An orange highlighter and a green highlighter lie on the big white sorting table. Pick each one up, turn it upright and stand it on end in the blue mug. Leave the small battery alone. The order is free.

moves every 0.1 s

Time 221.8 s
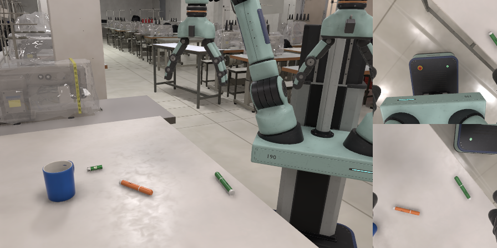C520 R509546490500600500593500464152t500408677i515590678m485590678e555477566 L595540438500600500406500535153t500592677i515409678m485409678e676477475

hold
R500500500 L500500500
hold
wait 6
R500500499500501500500
R495504497500506500500t500504500i500497500m500497500
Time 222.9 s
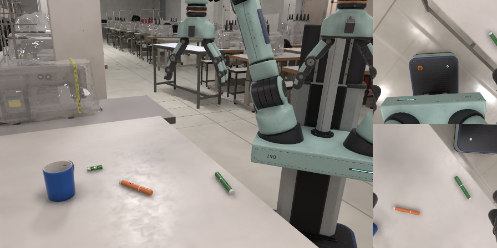C520 R509546490500600500593500464152t500408677i515590678m485590678e555477566 L595540438500600500407500536153t500592677i515409678m485409678e676477475

R488510493500511500500t500507500i500493500m500493500
R482516490500515500500t500510500i500490500m500490500
R478521488500518500500t500510500i500490500m500490500
R478524487500519500500t500509500i500490500m500490500
R478525488500519501500t500507499i500490499m500490499
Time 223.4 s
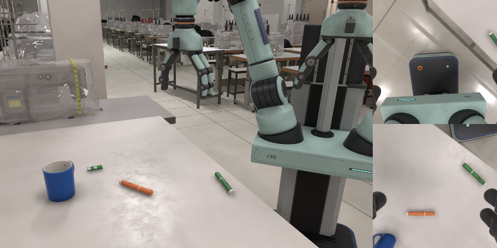C520 R499555485501600501579500439131t500422677i515576679m485576679e549477557 L595540438500600500406500535153t500592677i515409678m485409678e676477475

R479525488499519501500t500506499i500490499m500490499
R480525488499518501500t500506500i500490500m500490500
R480526489499518500500t500507500i500490500m500490500
R480527489500519500500t500508500i500489500m500489500 L500500500
R480527489500519501500t500508500i500489500m500489500
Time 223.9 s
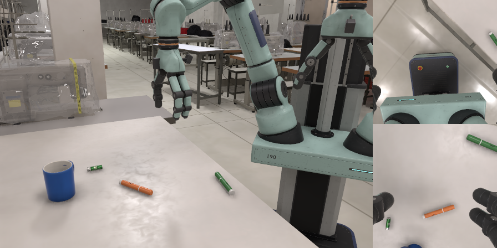C520 R488569478501600501553500415104t500433677i515560678m485560678e542480545 L595540438500600500406500535153t500592677i515409678m485409678e676477475

R481527489499518501500t500508500i500489500m500489500
R481527489499518501500t500508500i500488498m500488498
R481527489499519501500t500509500i500488492m500488492
R481527489499519501500t500509500i500488488m500488488
R481527489500518501500t500509500i500490485m500490485
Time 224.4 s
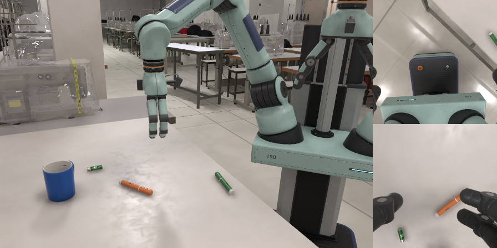C520 R478584472500600500519500402072t500446677i515540670m485540670e534485534 L595540438500600500406500535153t500592677i515409678m485409678e676477475

R482528489500518501500t500509495i500491489m500491489
R482528489499519500500t500510490i500491494m500491494
R481527491499519500500t500510486i500491499m500491499
R481527490499518501500t500510487i500495500m500495500
R482528489500518501500t500510492i500496500m500496500
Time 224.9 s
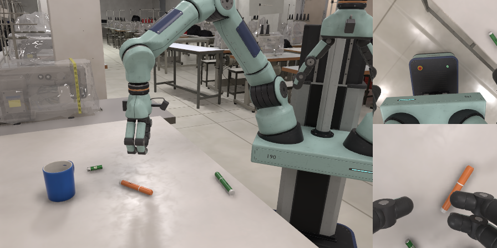C520 R467600467501600500484500401042t500463662i515527660m485527660e526493522 L595540438500600500407500535153t500592677i515409678m485409678e676477475

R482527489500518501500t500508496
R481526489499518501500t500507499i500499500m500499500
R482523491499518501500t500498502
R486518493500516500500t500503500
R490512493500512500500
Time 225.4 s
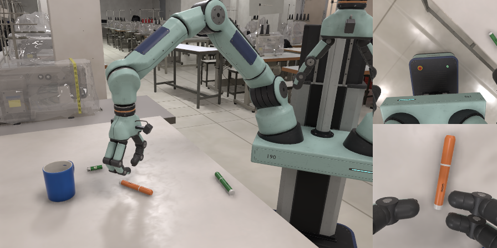C520 R458613462501600501453501412033t500469660i515525660m485525660e519503511 L595540438500600500407500535153t500592677i515409678m485409678e676477475

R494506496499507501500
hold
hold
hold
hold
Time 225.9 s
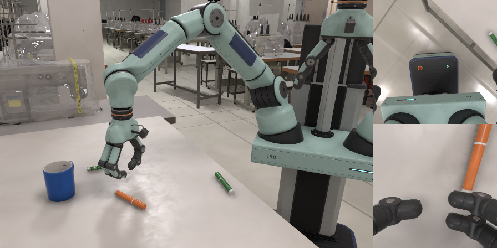C520 R456614460500600500447500415030t500473658i515525660m485525660e518504510 L595540438500600500406500535153t500592677i515409678m485409678e676477475

hold
R499494482500504500500
R497490464500507500500
R497498460501507500500
R497508469500507500500
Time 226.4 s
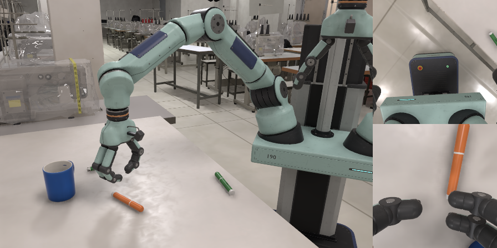C520 R455612449500600501441501420030t500473658i515525660m485525660e518509502 L595540437500600500406500535153t500592677i515409678m485409678e676477475

R498508482
hold
hold
R501500500500500500500
hold
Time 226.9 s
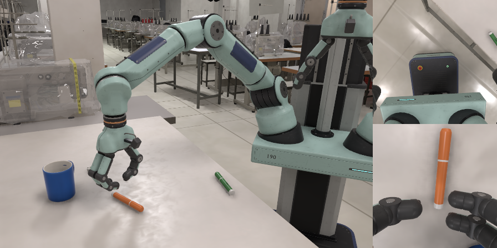C520 R455614444500600500438500422030t500473658i515525660m485525660e517513499 L595540438500600500407500535153t500592677i515409678m485409678e676477475

R500500500
R500501500
R499509499
R498518497500501500500
R498523497
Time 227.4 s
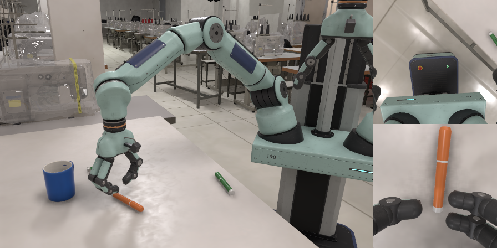C520 R454618444500600500437500422030t500473658i515525660m485525660e516515498 L595540438500600500406500535153t500592677i515409678m485409678e676477475

R499522498
R500517499
R500511500
R500506500
hold
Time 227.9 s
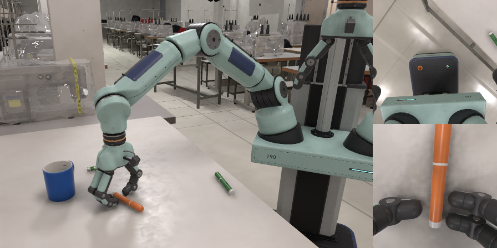C520 R454626443500600500437500422029t500473658i515525660m485525660e514518496 L595540438500600500406500535153t500592677i515409678m485409678e676477475

hold
Rt500501500i500499500m500499500
Rt500504500i500495500m500495500
hold
Rt500504500i500496500
Rt500503500i500496500m500496500
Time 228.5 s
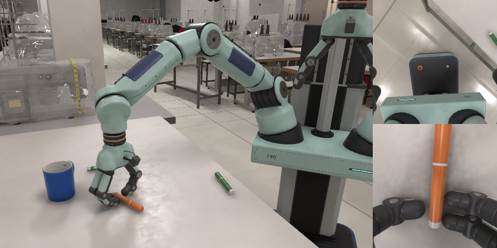C520 R454626443500600500437500422020t500477658i515520660m485520659e514518496 L595540438500600500406500535153t500592677i515409678m485409678e676477475

Rt500503501i500496501m500496501
Rt500503501i500496501m500496501
Rt500504500i500495500m500495500
Rt500504500i500495500m500495500
Rt500499500i500500499m500498500
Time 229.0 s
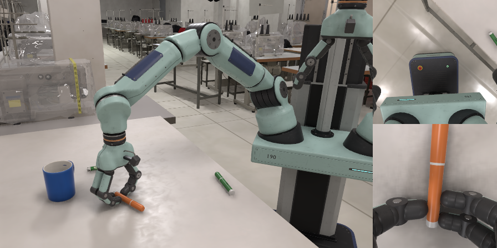C520 R454626443500600500437500422012t500480659i515515661m485515660e514518496 L595540438500600500406500535153t500592677i515409678m485409678e676477475

Rt500501499i500499499m500499499
Rt500504497i500497498m500498498
Rt500506497i500495498m500496498
hold
Ri500495498
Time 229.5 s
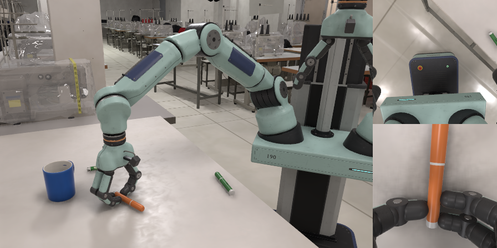C520 R454626443500600500437500422011t500481658i515515659m485514659e514518496 L595540438500600500406500535153t500592677i515409678m485409678e676477475

Rt500506498
hold
R500499501m500495498
R500493500
R499485500500500501500
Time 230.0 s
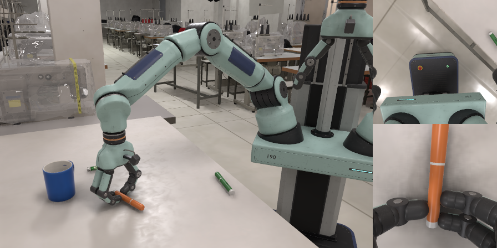C520 R454624443500600500437500422011t500481658i515515660m485514660e515518496 L595540438500600500406500535153t500592677i515409678m485409678e676477475

R498475500503500505500
R496470501505500510500
R495469501507500513500
R492470502509501515500
R490472503509501516500
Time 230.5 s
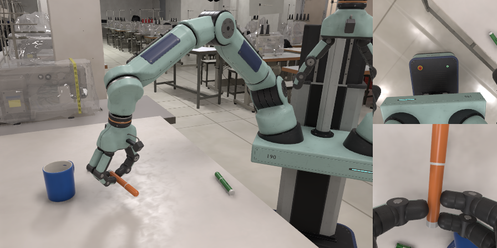C520 R450609444479597511437496423011t500481659i515515660m485514660e524510494 L595540438500600500406500535153t500592677i515409678m485409678e676477475

R488473503509501517500
R486473504509500517500
R485474504509500516500
R484476505509501516500
R483478506510501517500
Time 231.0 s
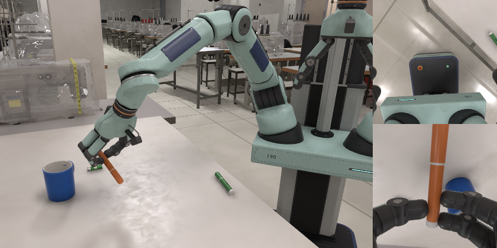C520 R441595448452584526438489422011t500481659i515515660m485514660e534506488 L595540438500600500407500535153t500592677i515409678m485409678e676477475

R481479506510501517500
R480479506509501517500
R479480507509500517500
R479482507509500516500
R478483507509501516500
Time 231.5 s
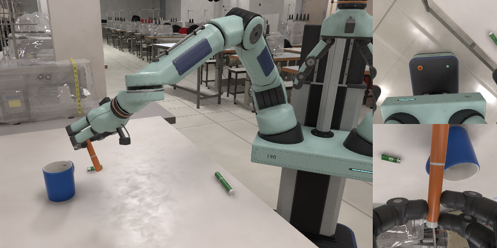C520 R429583452431561539441484420011t500481659i515515660m485514660e541509479 L595540438500600500406500535153t500592677i515409678m485409678e676477475

R477484508509501517500
R476485508509500517500
R476486508509500517500
R475489508509501517500
R476492508509501516500
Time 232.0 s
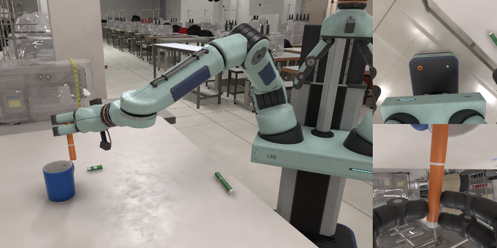C520 R416575457418530548445481418011t500481659i515515660m485514660e543521469 L595540438500600500406500535153t500592677i515409678m485409678e676477475

R481496507508500514500
R487498505506499511500
R493499503503500507500
R498500501
hold
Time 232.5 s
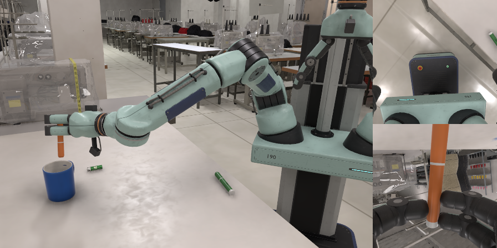C520 R411574458415516550448479417011t500481659i515515660m485514660e542530464 L595540438500600500406500535153t500592677i515409678m485409678e676477475

hold
R501505499
R502513498
R502524495
R501531492
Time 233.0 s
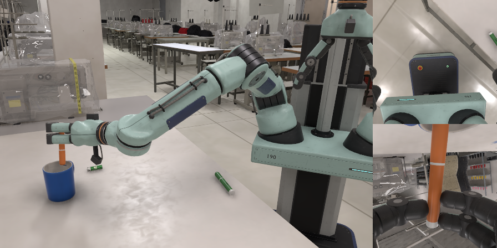C520 R412582457415515550448479417011t500481659i515515660m485514660e542534463 L595540438500600500406500535153t500592677i515409678m485409678e676477475

R501534491
R501533491
R501528492
R500521494
R500514496
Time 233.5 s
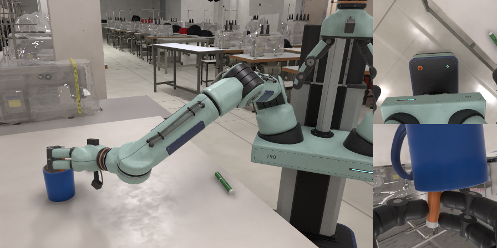C520 R412596453415515550448479417011t500481659i515515660m485514660e540546459 L595540438500600500406500535153t500592677i515409678m485409678e676477475

R501509497t500504498i500496499m500497499
R501504499t500501499i500499500m500499500
R500501500t500499500i500501500m500501500
hold
Rt500499500
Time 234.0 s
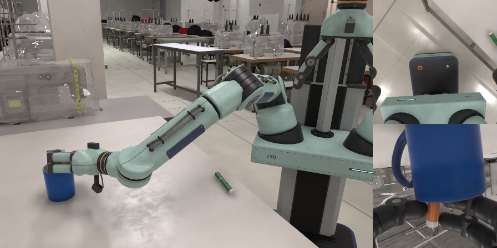C520 R412598452415515550448479417013t500480659i515516660m485516660e539548459 L595540438500600500406500535153t500592677i515409678m485409678e676477475

Ri500501500m500501500
Rt500497500i500503500m500503500
Rt500494500i500506500m500507500
Rt500496500i500506500
hold
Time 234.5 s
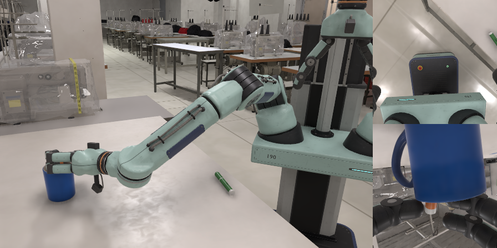C520 R412598452415515550448479417024t500475659i515522660m485522660e539548459 L595540438500600500406500535153t500592677i515409678m485409678e676477475

Rt500501500
hold
hold
hold
R509492498t500498500i500502500m500502500
R521484495
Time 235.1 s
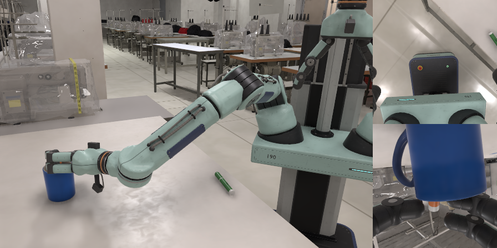C520 R413597452415515550448479417025t500475659i515523660m485523660e541547459 L595540438500600500407500535153t500592677i515409678m485409678e676477475

R536481495496502496500m500502500
R547486496492504492500
R553492498489505489500
R554497499488506487500
R554501500487507486500
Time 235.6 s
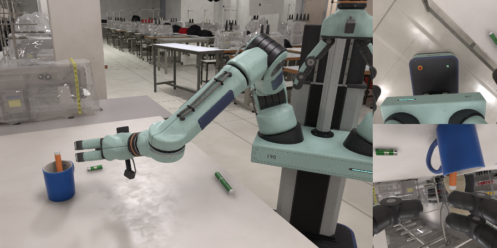C520 R438591450421535550441476423028t500474659i515525660m485525660e555524462 L595540438500600500406500535153t500592677i515409678m485409678e676477475

R553503501487507486500
R553505502487507486500
R553507502487507486500
R553508502487507486500
R553509503487507486500
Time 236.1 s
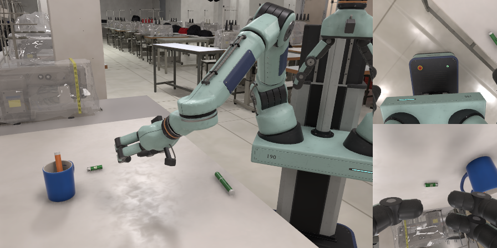C520 R467595450438564546427475437028t500474659i515525660m485525660e561505474 L595540438500600500407500535153t500592677i515409678m485409678e676477475

R553510503487507486500
R552511503487507486500
R552512503487507486500
R552513503487507486500
R551513504487506486500
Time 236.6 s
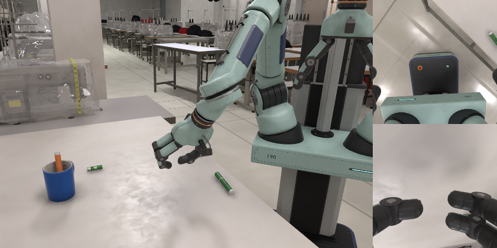C520 R496602451461586533415480452028t500474659i515525660m485525660e562491489 L595540438500600500406500535153t500592677i515409678m485409678e676477475

R551513504486506486500
R551514504486506486500
R550515504487506486500
R548515504487506485500
R545515503487506486500
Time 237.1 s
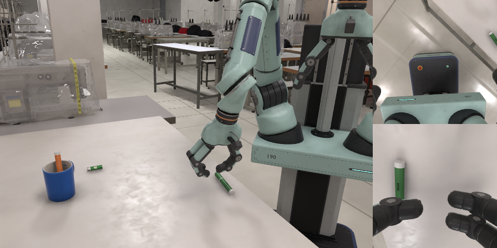C520 R524610453486598513407491464028t500474659i515525660m485525660e558483505 L595540438500600500406500535153t500592677i515409678m485409678e676477475

R536512503488506488500
R525509502491505490500
R513504501494503493500
hold
hold
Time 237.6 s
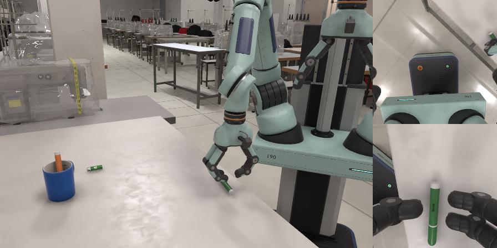C520 R535614453500600500404500471028t500474659i515525660m485525660e554481513 L595540438500600500406500535153t500592677i515409678m485409678e676477475

hold
R500510501
R501519503
R501523503500499500500
R500522502
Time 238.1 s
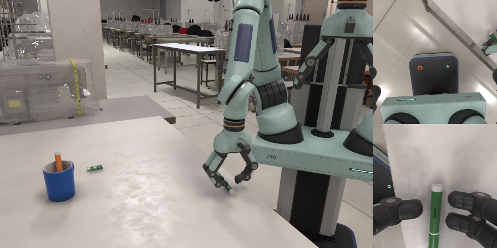C520 R536619454500600500404500471028t500474659i515525660m485525660e553483508 L595540438500600500406500535153t500592677i515409678m485409678e676477475

R500517501
R500511500
R500506500
hold
hold
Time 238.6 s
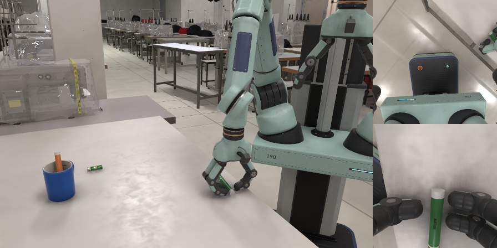C520 R536626454500600500404500471028t500474659i515525660m485525660e553485504 L595540438500600500407500535153t500592677i515409678m485409678e676477475

Rt500503500i500498500m500498500
Rt500506500i500495500m500495500
hold
Ri500495500m500495500
Rt500502500i500495500m500495500
Rt500502500i500495500m500495500
